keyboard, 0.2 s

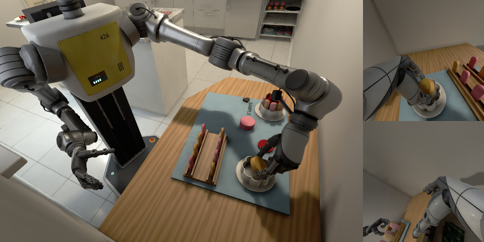R -310 514 311, 99 -4 -12, -11 6 -99, 104, tips 9 -10 133, 25 112 135, 7 113 135, -11 113 131. L 188 488 274, -41 91 10, 25 1 97, 30, tips 13 -17 134, 17 -79 135, 7 -47 74, -11 -45 65. Base. Camera 1420, -7 72 69, 100 9 0

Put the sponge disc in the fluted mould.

L> f12 w1 x15
